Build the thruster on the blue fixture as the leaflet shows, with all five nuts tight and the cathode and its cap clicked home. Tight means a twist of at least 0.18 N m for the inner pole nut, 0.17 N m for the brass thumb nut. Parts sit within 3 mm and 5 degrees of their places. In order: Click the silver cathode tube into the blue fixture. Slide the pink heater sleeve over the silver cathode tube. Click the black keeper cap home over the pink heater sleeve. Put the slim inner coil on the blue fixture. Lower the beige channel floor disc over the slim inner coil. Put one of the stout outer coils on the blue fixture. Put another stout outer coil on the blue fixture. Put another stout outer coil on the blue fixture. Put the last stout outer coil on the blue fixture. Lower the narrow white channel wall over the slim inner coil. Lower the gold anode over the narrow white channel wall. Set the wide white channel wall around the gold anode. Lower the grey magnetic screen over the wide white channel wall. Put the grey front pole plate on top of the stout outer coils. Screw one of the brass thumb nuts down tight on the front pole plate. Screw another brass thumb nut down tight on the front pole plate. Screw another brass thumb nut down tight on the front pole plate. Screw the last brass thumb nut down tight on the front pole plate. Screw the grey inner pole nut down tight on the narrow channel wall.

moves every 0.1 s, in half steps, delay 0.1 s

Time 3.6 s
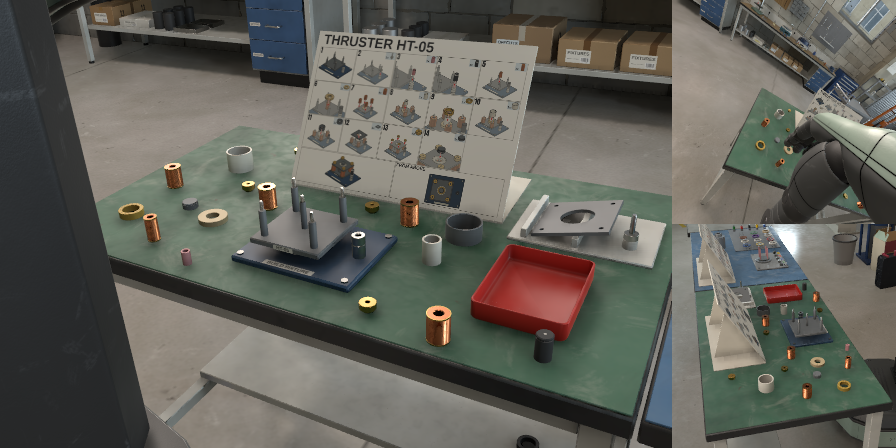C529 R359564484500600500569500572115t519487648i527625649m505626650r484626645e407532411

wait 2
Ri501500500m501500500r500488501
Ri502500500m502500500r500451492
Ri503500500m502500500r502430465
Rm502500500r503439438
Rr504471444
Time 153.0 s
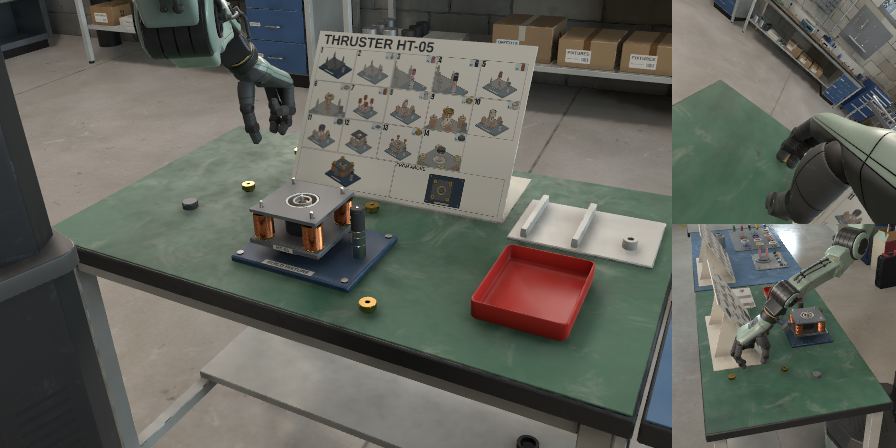C529 R463622583502600493557504582047t519523648i531589650m508589650r487549579e454544477

B533500500
B523500500
B513500500
hold
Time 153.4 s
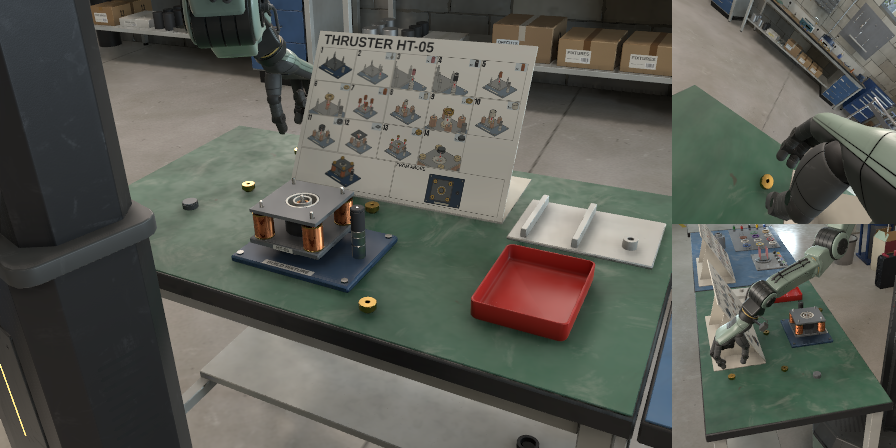C529 R472622592502600493557505582047t519523648i531589650m508589650r487549579e462544485

hold
hold
hold
hold
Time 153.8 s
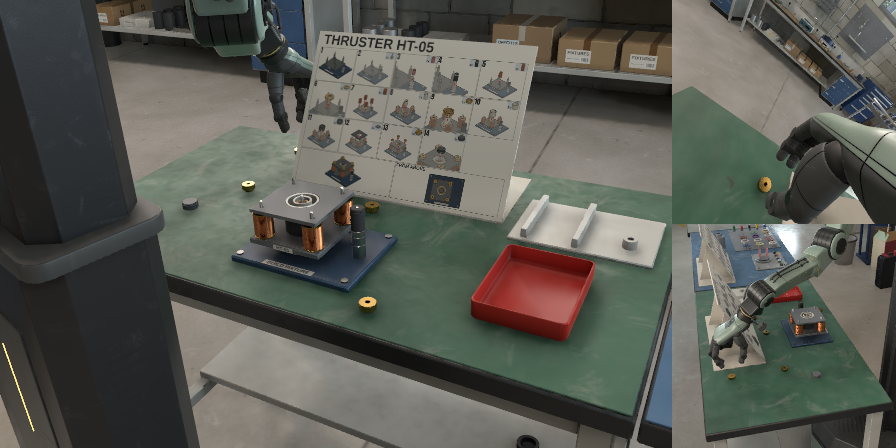C529 R472622592502600494557504582047t519523648i531589650m508589650r487549579e462544485

R504522500508504502500
R506540497513508505500
R505542496510508503500
R501532498
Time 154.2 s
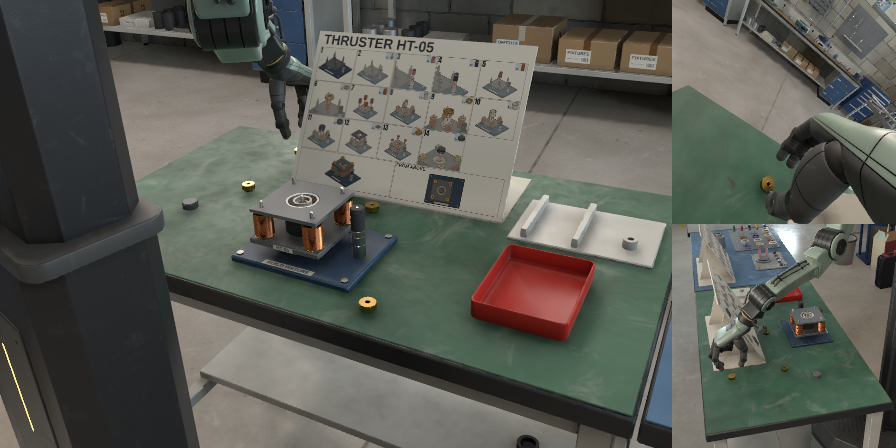C529 R473628592500600499560501580047t519523648i531589650m508589650r487549579e462544484

R500518500
hold
hold
hold
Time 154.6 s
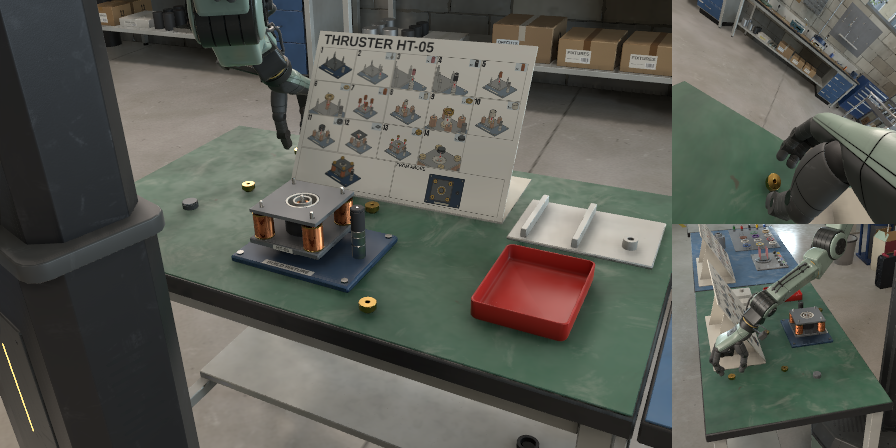C529 R473631593500600500560500580047t519523648i531589650m508589650r487549579e462544485

hold
hold
R502514501t500503500i500497500m500497500
R503526499t500507500i500493500m500493500
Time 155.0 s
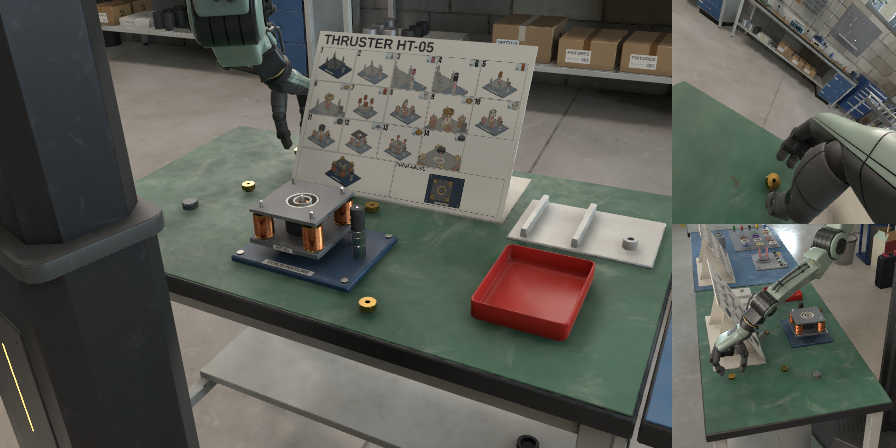C529 R473631592500600500560500580047t519523648i531589650m508589650r487549579e462543485

R503526499t500510500i500490500m500490500
R502522501t500511500i500489500m500489500
R502516501t500510500i500489500m500489500
R501514498t500510500i500490500m500490500
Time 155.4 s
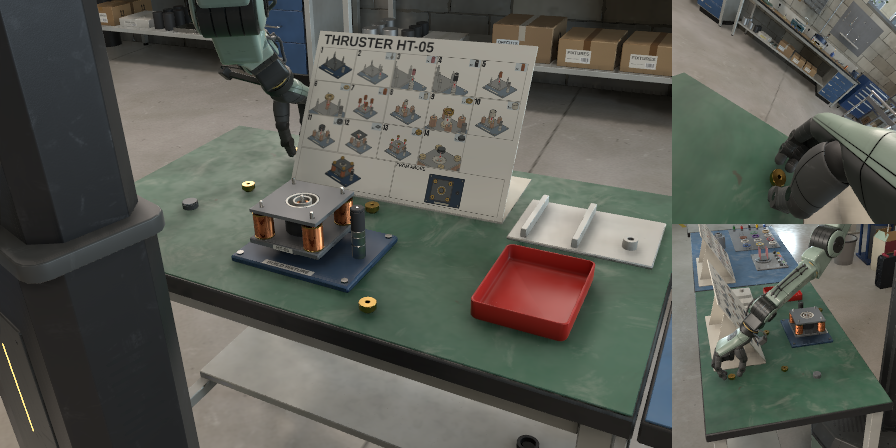C529 R474637592500600500560500580024t519534649i531578650m508578650r487549579e462540489

Rt500505500i500495500m500495500
Rt501501499i499499499m500500499
Rt501505498i499498499m500498498r500500498
Rt502509497i499496498m500496498r500500496
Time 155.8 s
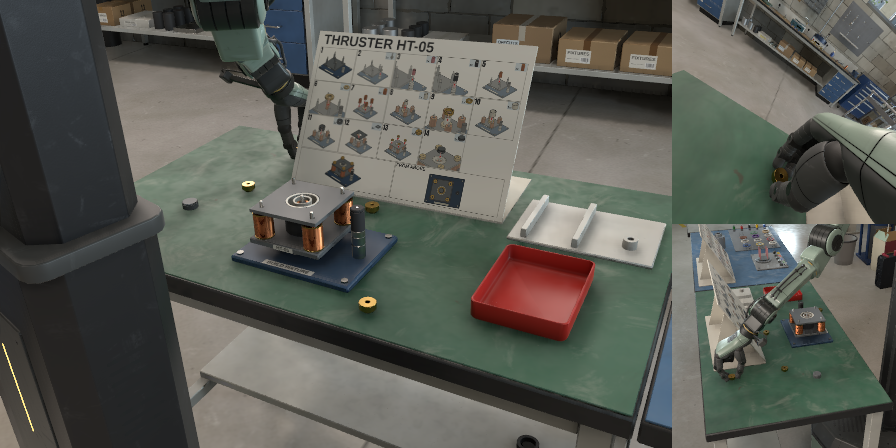C529 R474638592500600500560500580018t519536649i531574650m508574650r487549579e462539490

hold
Rt502510498i499495499m500495499r500500496
Rr500500497
R498500499498498499500t501509498r500500497
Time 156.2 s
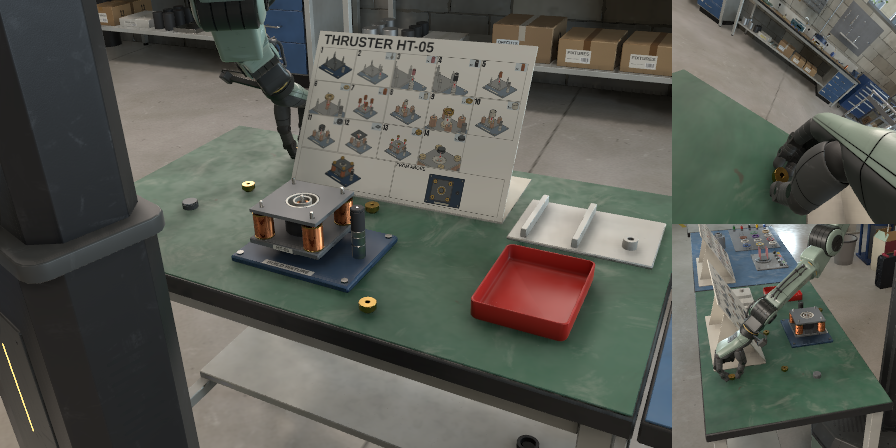C529 R474638592500600500560500580017t519537648i531573650m508573650r487549575e462540490

R498486499498492499500r500501497
R498470499499484497500
R499460495499472497500i499494498r500501497
R496460491499462495500
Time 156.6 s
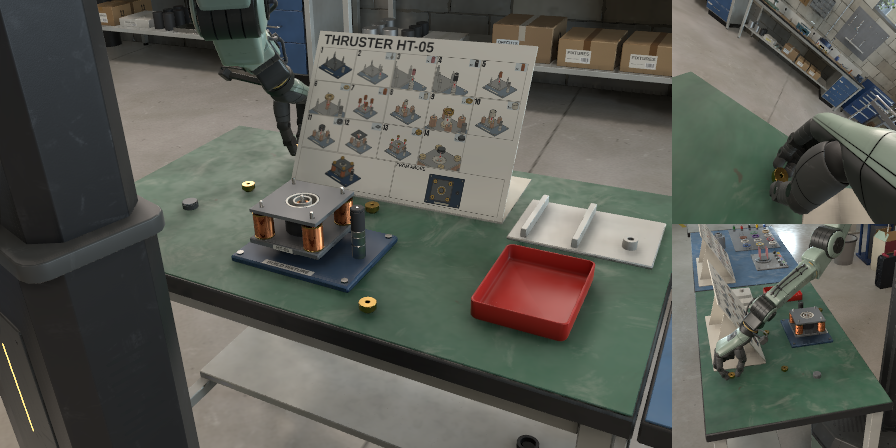C529 R473634592501600499553500585017t520537648i531573650m508573650r487550571e463545483

R494464490495458493500r500501497
R494468490495460493500
R497480494498474496500
Rm500496498r500501499
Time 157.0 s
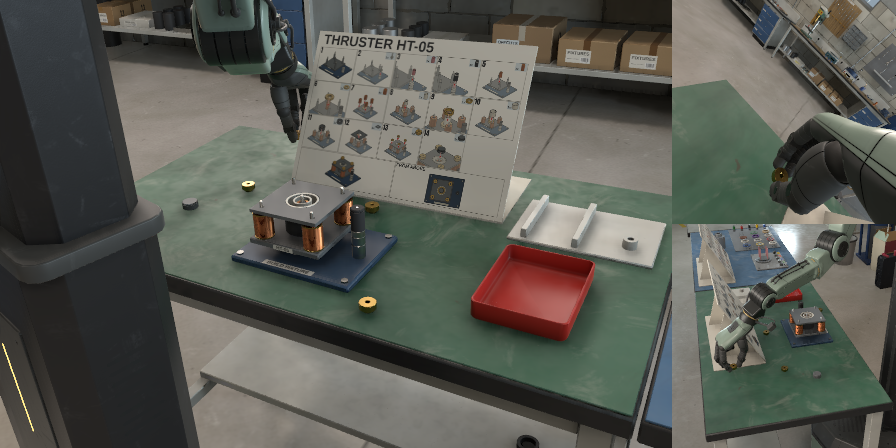C529 R473626590507600498526500597016t519537649i531573650m508573650r486551568e465549476

hold
hold
hold
B494500500
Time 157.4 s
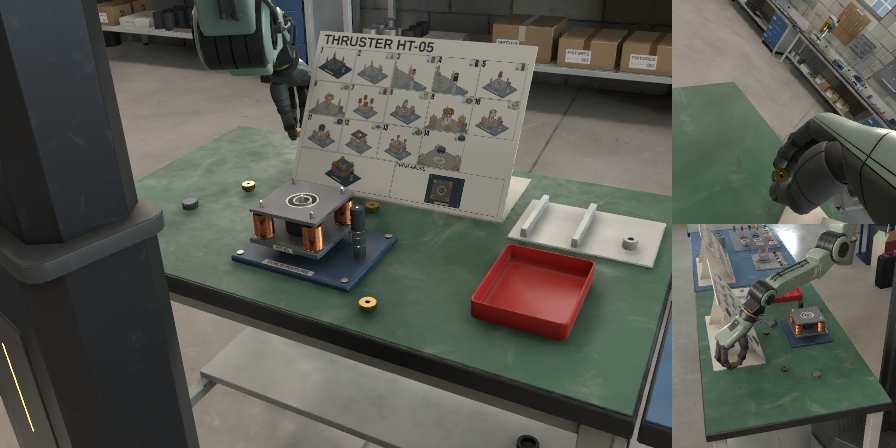C529 R472626590507600498524501597017t519537649i531573650m508573650r486551567e465549477

B483500500
B472500500
B462500500
B454500501
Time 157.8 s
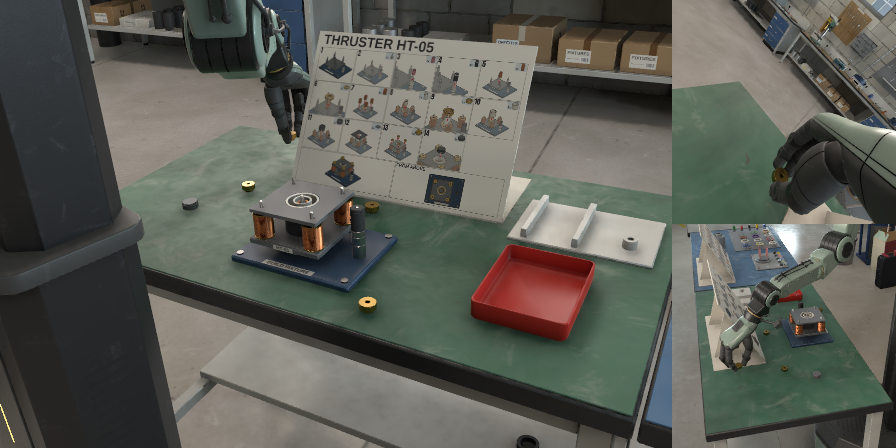C529 R467626584507600497524501597017t519537649i531573650m508573650r486551567e457549469

B448500501
B445500500
B445500500
B447500500
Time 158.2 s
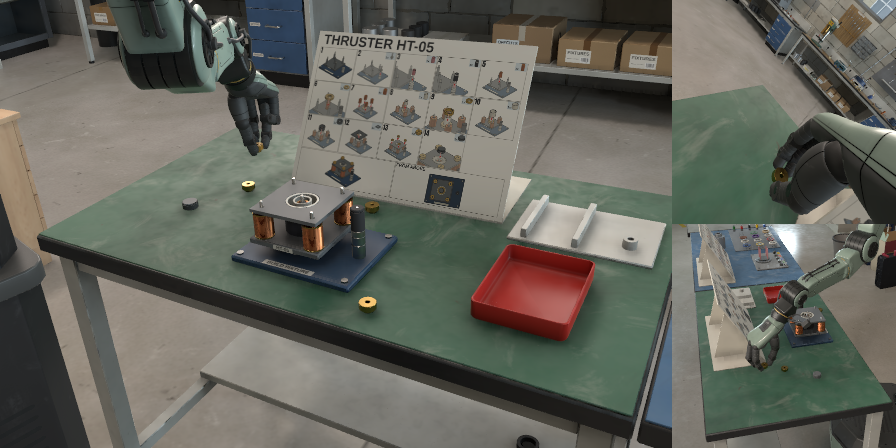C529 R450626567507600498524501597017t519537649i531573650m508573650r486551567e440549452

B451500501
B459500501
B468500500
B478500500
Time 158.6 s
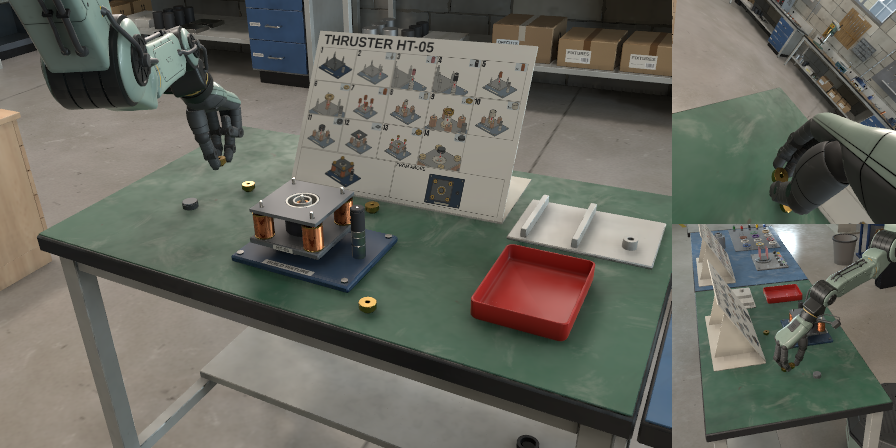C529 R435625552507600498524500597017t519537649i531573650m508573650r486551567e427549439

B490500500
hold
hold
hold
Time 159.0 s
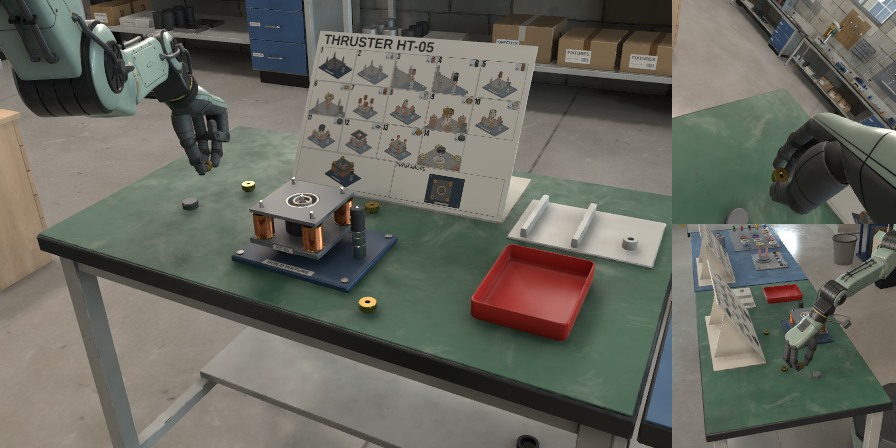C529 R432626550507600498524500597017t519537649i531573650m508573650r486551567e425549437

hold
hold
R514494487499484502500
R530492476498468503500
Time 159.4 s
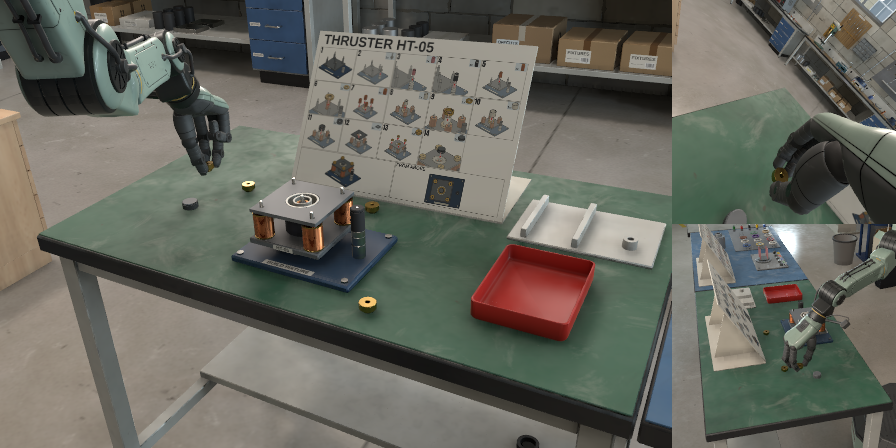C529 R432626550507600498522501598017t519537649i531573650m508573650r486551567e426550436

R538490471500462504500
R539490469500460504500
R537488468500458504500
R537488468498458503500
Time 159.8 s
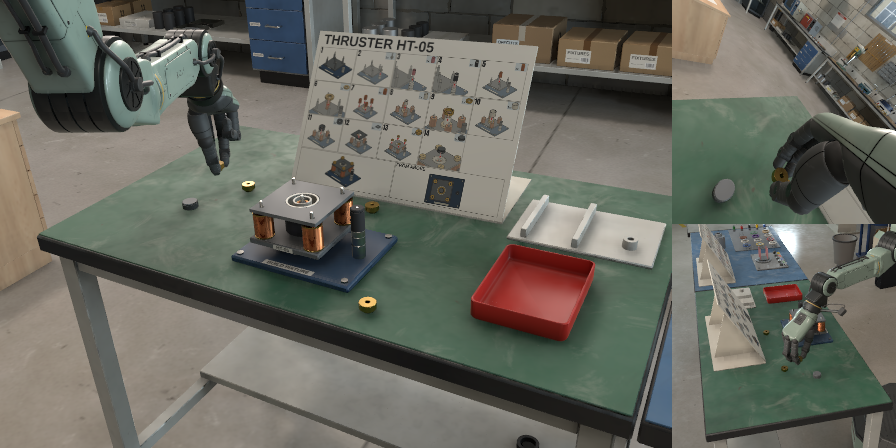C529 R440624543505600499493501600017t519537649i531573650m508573650r486551567e433553430

R537488468498456503500
R541488466498452503500
R545486461498446503500
R547484458498442503500
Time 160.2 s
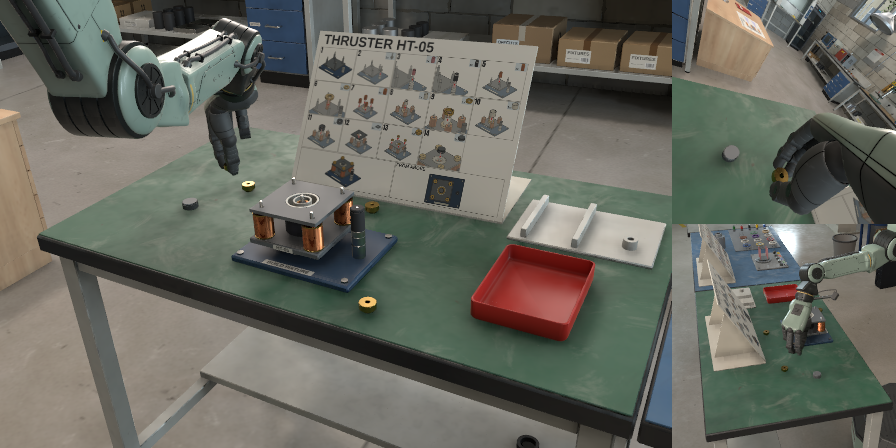C529 R448621536503600500458502591017t519537649i531573650m508573650r486551567e440553429

R548482456498438503500
R549482454496434502500
R553480452496432502500
R554478450496428502500
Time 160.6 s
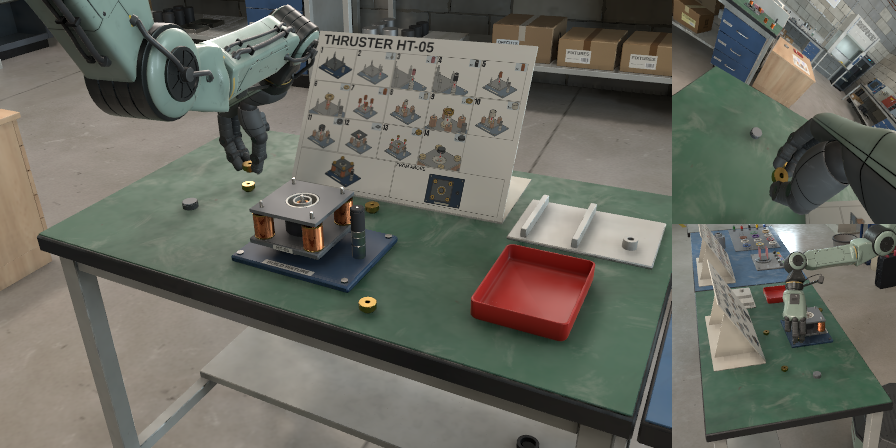C529 R460616525502600501417501556017t519537649i531573650m508573650r486551567e450547435

R553478448496426502500
R553478448497424501500
R553478448497424501500
R551480451496428500500
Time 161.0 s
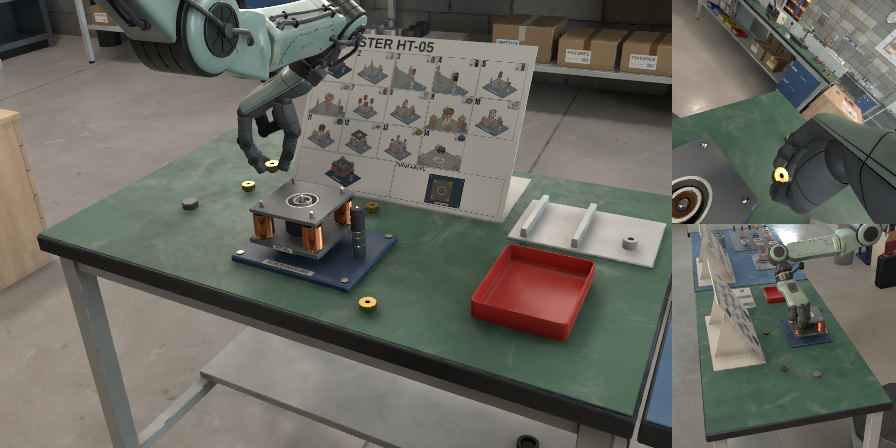C529 R470612515500600502400500509017t519537649i531573650m508573650r486551567e460536444

R539492460496444500500
R525502473496462500500
R513504485497480498500
hold
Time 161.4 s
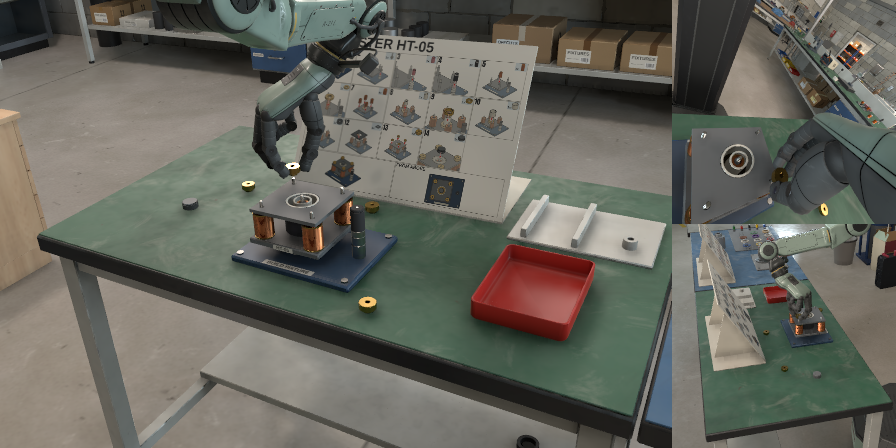C529 R478611507499600501404500472017t519537649i531573650m508573650r486551567e464529450

R498500499498500499500
hold
hold
R495500501t500509498i500495499
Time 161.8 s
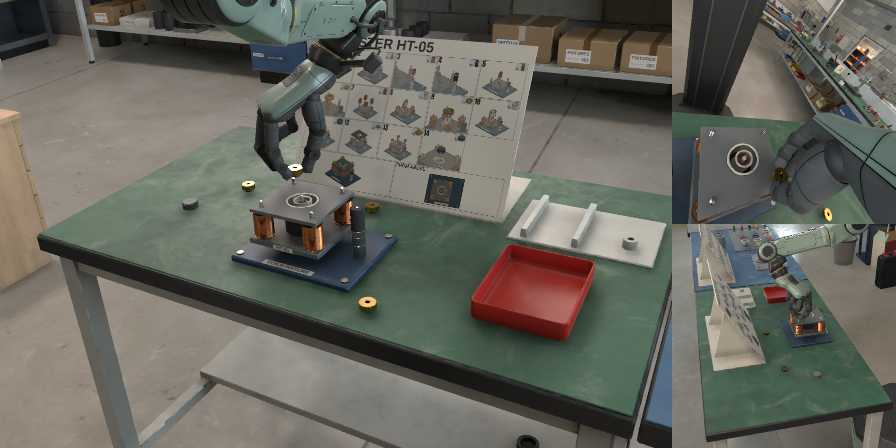C529 R478611507500600500404500471017t519537649i531573650m508573650r486551567e464529450

R491502504
R491504504
R496504502
R500506500
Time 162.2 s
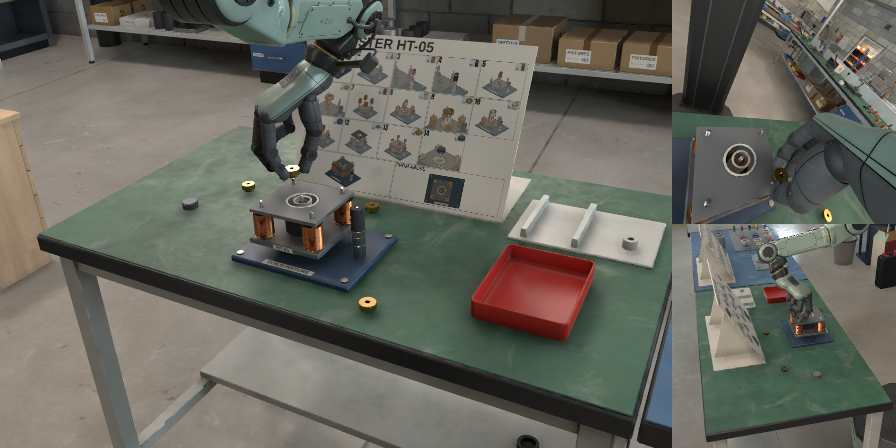C529 R476612508500600500404500471016t519537649i532573650m508573650r486551567e464529451

R501510498
R501510498
R500512500500504500500
R500508500500526500500
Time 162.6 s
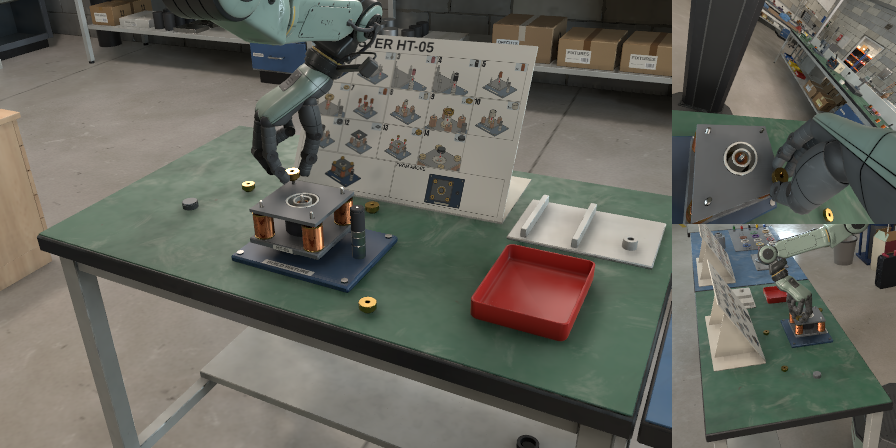C529 R476614508500600500404500472017t519537649i531572650m508573650r486551567e464528451

R498502499500548500500
R499502497500560500500
R499502497502568501500t502510497i499497498
R498502499502574501500
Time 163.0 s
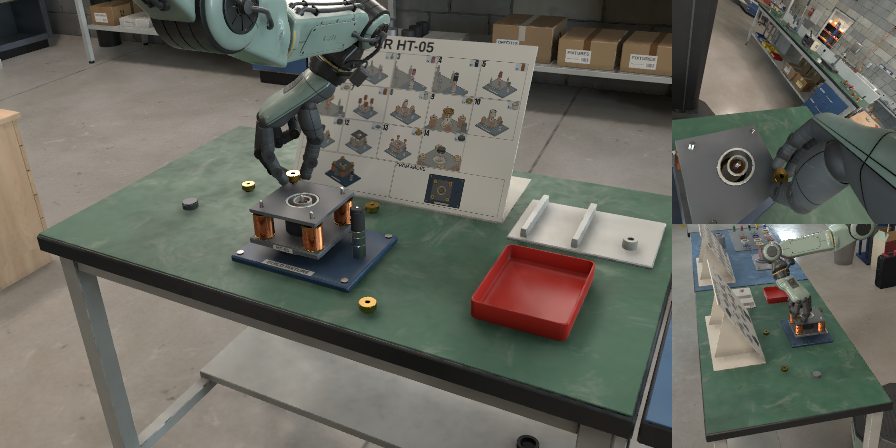C529 R477614508501600500400501508016t518537649i532572650m508573650r486551567e461541438

R499502497500578500500
R499502497500584500500
R499502497502586501500
R498502496502584501500t504509498m499495498
